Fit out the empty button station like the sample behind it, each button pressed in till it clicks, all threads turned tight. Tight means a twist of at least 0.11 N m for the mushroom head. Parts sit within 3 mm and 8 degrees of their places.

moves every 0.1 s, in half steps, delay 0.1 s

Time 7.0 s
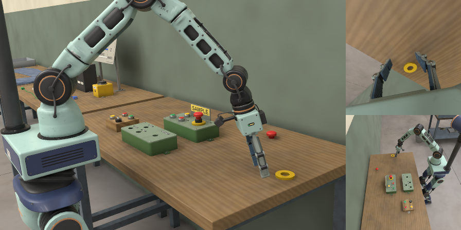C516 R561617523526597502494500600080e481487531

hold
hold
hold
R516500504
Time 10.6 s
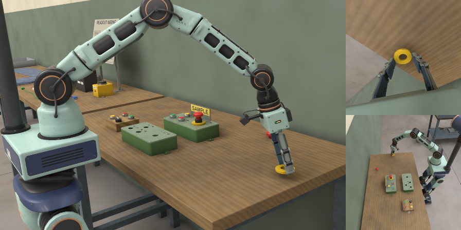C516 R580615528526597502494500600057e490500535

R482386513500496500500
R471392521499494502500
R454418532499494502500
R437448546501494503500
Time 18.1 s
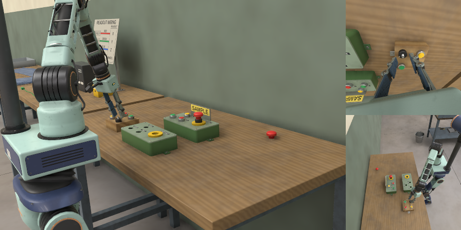C516 R429609676520595525421500561042e414483593

R501516498
R500508500
hold
R500500500
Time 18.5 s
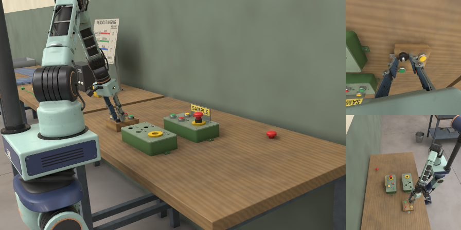C516 R429612676520595525421500561038e414485594

R500500500500500500483
hold
hold
hold
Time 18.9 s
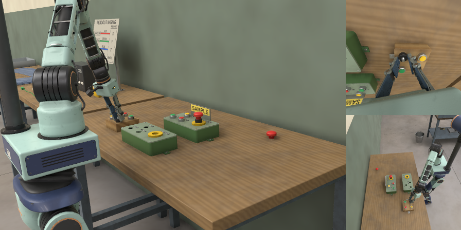C516 R429612676520595525421500561029e414485594

hold
hold
R500500500500500500490
hold
hold
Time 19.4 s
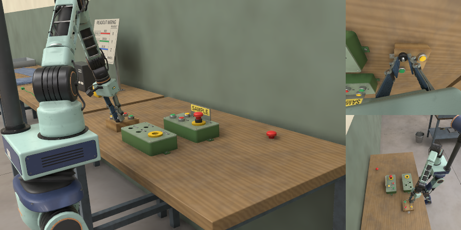C516 R429612676520595525421500561028e414485595

hold
hold
R500480500
R501456498
R503430495500498500500
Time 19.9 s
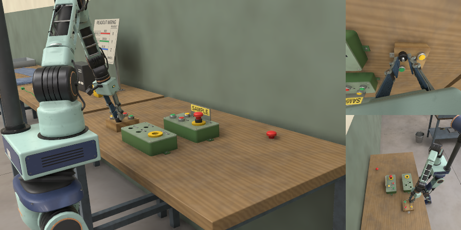C516 R429609676520595526421500561028e414484594

R509416487500496500500
R526426464500488500500
R543446439500476500500
R554472418499464502500
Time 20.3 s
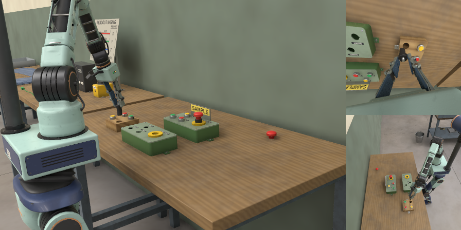C516 R433593670518594528417500555028e417475583

R563490406499456502500
R564500405499454502500
R560502407497454501500
R560502412497454501500e541482435
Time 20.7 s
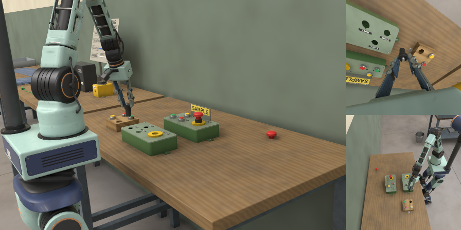C516 R446591650508594532403499526028e429466566

R561500410497454501500e528486442
R560500412500456500500e530490443
R563500411500454500500
R563502411500456500500
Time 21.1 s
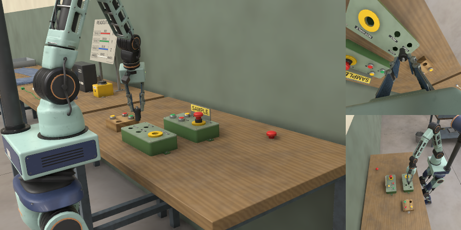C516 R459591631497594533400500493028e437462552

R563502411498458499500
R558504415498464499500
R549510428500476500500
R536516449500488500500
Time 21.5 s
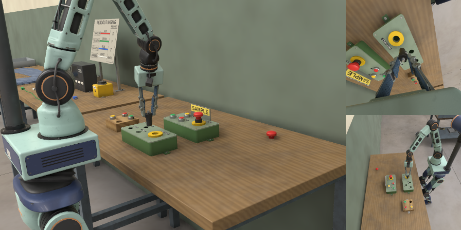C516 R472591612488594531406500465028e444463540

R520518470498496499500
R507516486
R502510496
hold
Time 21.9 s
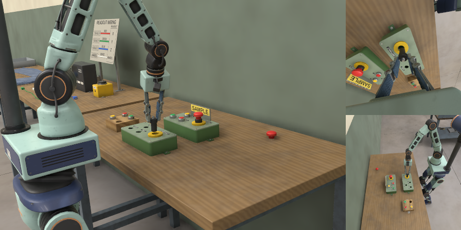C516 R476595606487594530408500462028e448464537

hold
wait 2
R503502499501502498500
R505508498
R504516497501502498500
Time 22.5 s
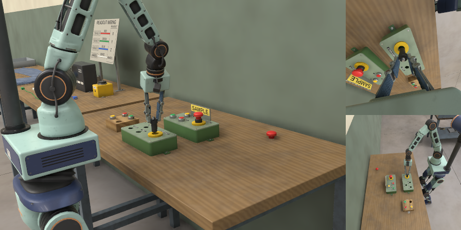C516 R476595606488595530407501462028e449464538

R503524499
R500534500
R499538502
R500534500
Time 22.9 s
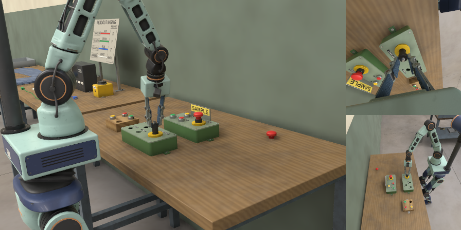C516 R477600606489594531407501463028e453466539

R500524500
R500512500
hold
hold
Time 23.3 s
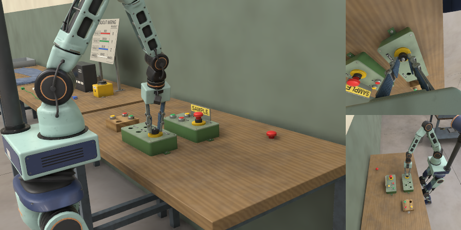C516 R477606606489595531407502463028e457468540

hold
R499510502
R500516504
R500524504
R499530506
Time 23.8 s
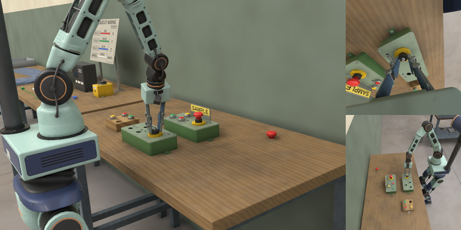C516 R477606606490595531407502463028e457469540

R499530506
R500528504
R501514503
R502498501
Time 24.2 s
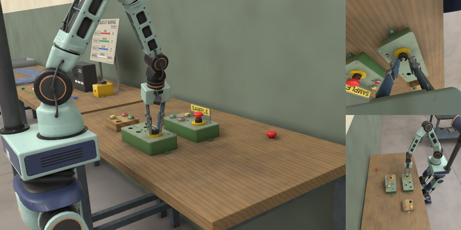C516 R477606606490595531407502463028e458469540

R502496501
hold
hold
R502496501499500502516
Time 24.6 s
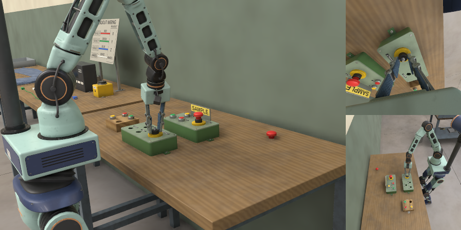C516 R477606606490595531407502463028e457469540

hold
hold
hold
hold
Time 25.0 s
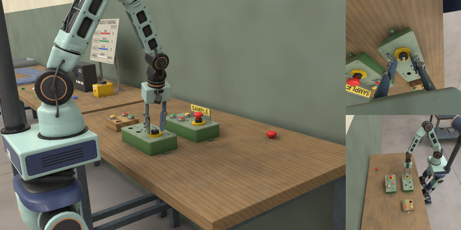C516 R477605606489595531407501463044e457468540

hold
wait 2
R500480500500500500504
R499462502
R492458516501502498500
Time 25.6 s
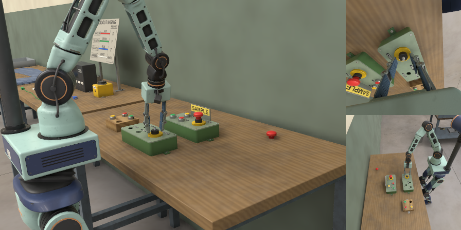C516 R477604606489595530407501463044e455468539

R482468538500504500500
R471480568500514500500
R459492591500526500500
R452498601500538500500
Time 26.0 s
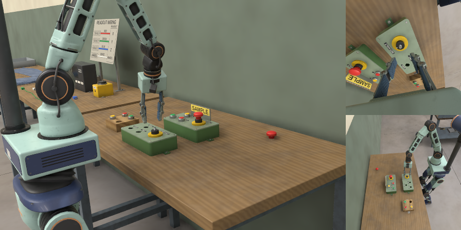C516 R474597612490595531406501466048e449465542

R451500606500548500500
R454500600500552500500e459508569
R452498599501552498500e461512565
R452498601503552499500e457516570
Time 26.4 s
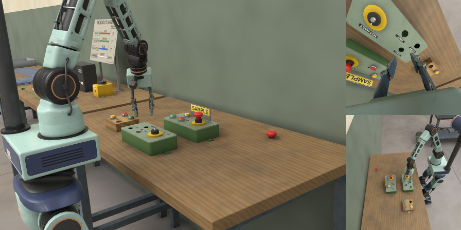C516 R463596637501595532400501501048e441466558

R451500603502552501500e448522577
R451500606502556501500e436530584
R450500609501558498500
R450500609501556498500
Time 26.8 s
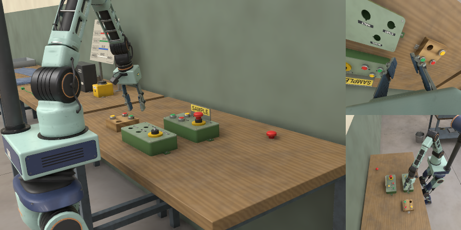C516 R452596659513595529408500539048e430471575

R449500611503556499500
R451504606503552499500
R452508604503546499500
R457520590503534499500
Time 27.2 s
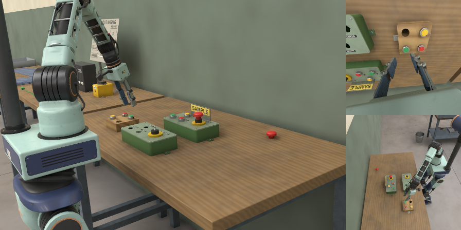C516 R441596683524595521432501573048e415484594

R470536566503520499500
R483538541503510499500
R492534519
R499520506
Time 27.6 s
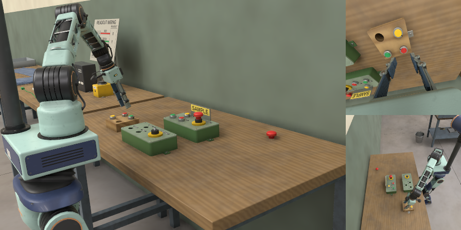C516 R434603698528595516447501584048e409501606

R500508500
R500500500502500501500
hold
hold
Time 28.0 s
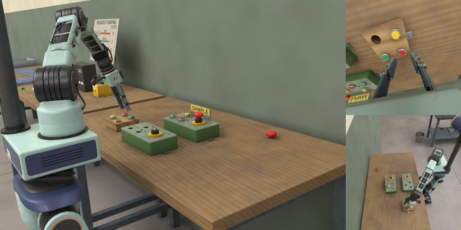C516 R434606699528595517447500584048e409503607

R500502500500500500497
R497514496
R496526495500500500494
R496528498
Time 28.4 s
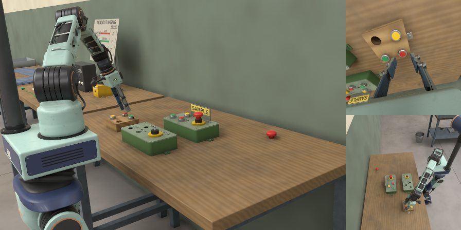C516 R433608698528595517447500585048e409503607

R498522499500500500490
R500514500
R500506500
R500502500
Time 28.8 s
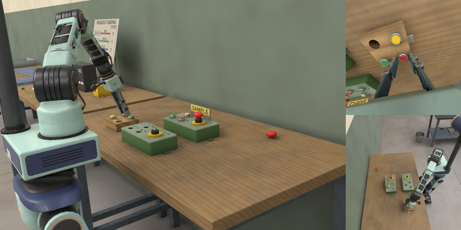C516 R433612698528595517447500585038e408505608

hold
R500500500500500500483
hold
hold
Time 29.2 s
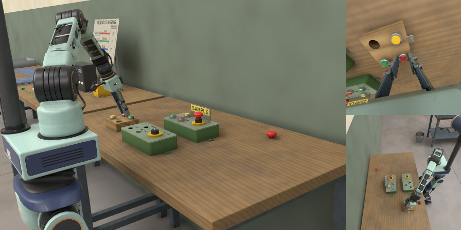C516 R433612698528595517447500585029e408505608

hold
hold
hold
R499500502500500500490
hold
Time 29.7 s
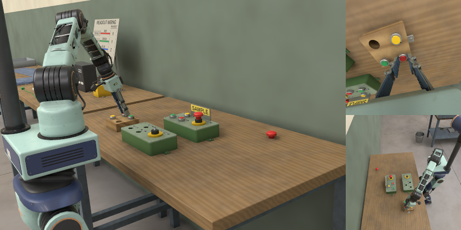C516 R433612698528595517447500585028e408505608

hold
hold
hold
hold
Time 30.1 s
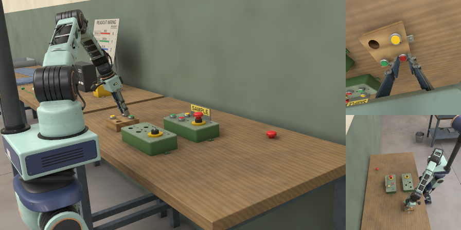C516 R433612698528595517447500585028e408505609

hold
R500478500
R501454498
R505432487500494500500
R510424472500484500500
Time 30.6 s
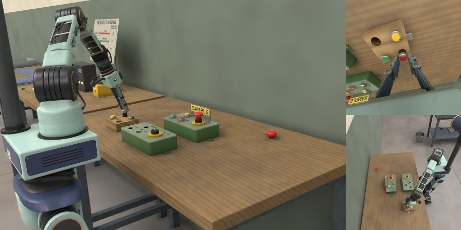C516 R433606698528595517446500584028e408503607

R519438442499460502500
R529464414499436502500
R533486402499420502500
R531496401497412501500
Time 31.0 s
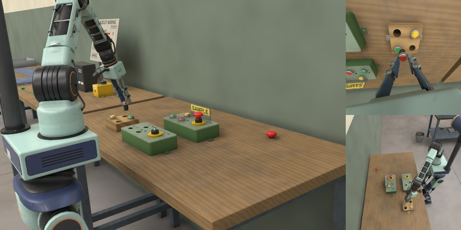C516 R438594684519594527419499559028e415484593

R530502408497416501500
R529502414496420503500
R527500419496422503500
R528502417497420501500
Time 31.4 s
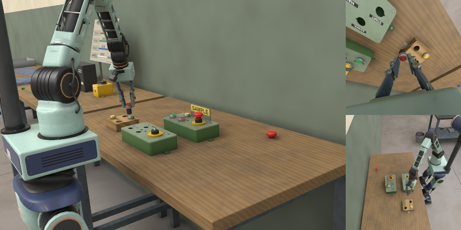C516 R445594664501594533400501501028e435472575

R529502414499420502500
R532502408498414504500
R534500405498410504500e599528428
R535502403498412504500e585532432
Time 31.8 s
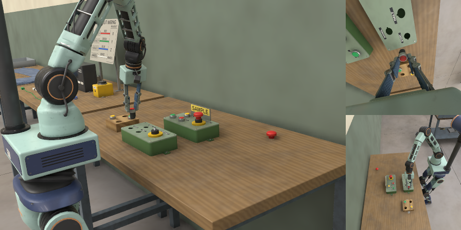C516 R451594644482595527419501441028e455473559

R534504405499422502500e565530441
R531508415497442501500
R524514433497468501500
R513520457497484501500
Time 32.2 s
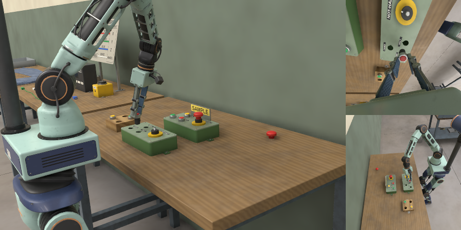C516 R458595625471595514458501409028e468477545

R506520480
hold
hold
R500500500
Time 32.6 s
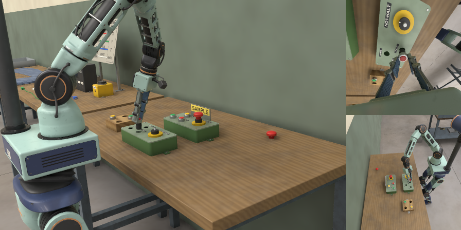C516 R459598621470595512462500408028e471479543

hold
hold
R498508499504500502500
R496516500506502501500
R496522500
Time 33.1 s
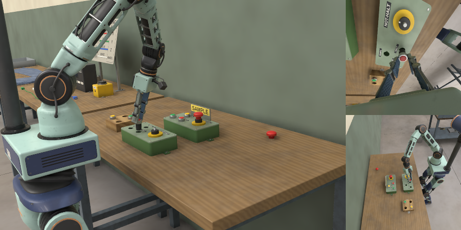C516 R459600621469594514461501408028e471479542

R498524499
R500526500
R500530500
R499524502
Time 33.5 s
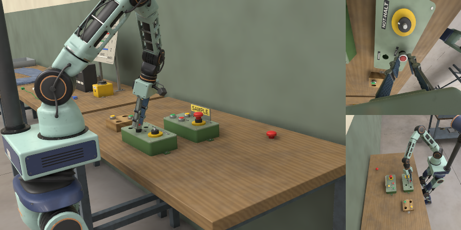C516 R459605621470594515461502408028e473481543

R499516502
R500508500
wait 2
R499510502
R497516501
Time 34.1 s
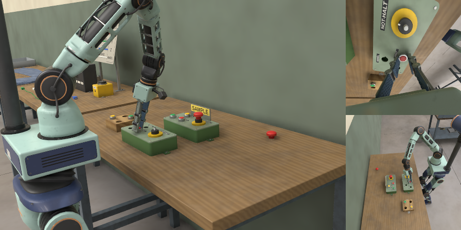C516 R459608621470594515461502408028e475483545

R496524503
R496530503
R495530504
R496528503
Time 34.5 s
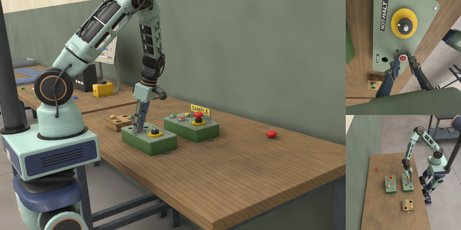C516 R459608621470594515461502408028e475484546

R497514501
R500500500
R500496500
hold
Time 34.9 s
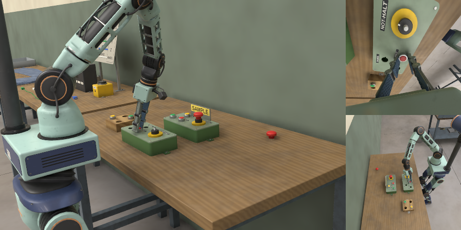C516 R459608621470594515461502408028e475483545

hold
R500496500500500500516
hold
hold
